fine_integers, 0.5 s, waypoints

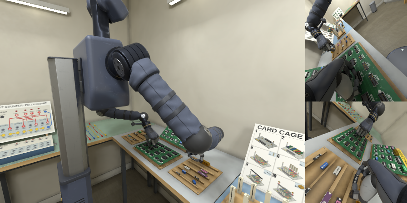R 462 -227 27, 0 0 -100, -2 100 0, 15, tips 17 26 107, 17 66 108, 6 45 63, -10 43 56, -22 41 51. L 358 56 19, 0 0 -100, -1 100 0, 4, tips 17 -32 106, 18 -60 108, 6 -43 74, -10 -40 66, -22 -39 60. Base. Camera -169 -650 506, 60 78 -18, 79 -61 0
46203,-22679,2709,309,-31404,-5,1502,1652,2552,10709,1728,6641,10783,621,4466,6258,-1018,4286,5592,-2189,4139,5075,35800,5574,1906,-101,31380,18,423,1717,-3222,10619,1811,-5988,10772,610,-4302,7365,-1021,-4041,6643,-2167,-3897,5983,0,0,0

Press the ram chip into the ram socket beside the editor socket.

46203,-22672,2708,308,-31404,-3,0,1681,3137,10461,1832,5967,10533,622,4468,6248,-1055,4238,5558,-2150,4136,5068,35734,5563,-139,-98,31381,18,0,1832,-3776,10363,1954,-5368,10535,610,-4302,7065,-1019,-4042,6240,-2067,-3897,5684,1,0,-2
